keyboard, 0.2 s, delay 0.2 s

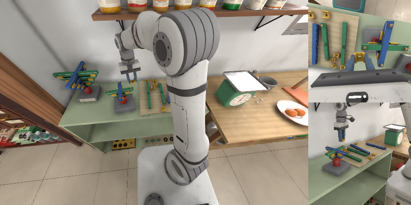R -135 417 509, 0 100 1, -94 0 -35, 29. Base. Camera 610, 0 78 62, 100 0 0

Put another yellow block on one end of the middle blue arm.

> a32 r1 w13 e2 x29
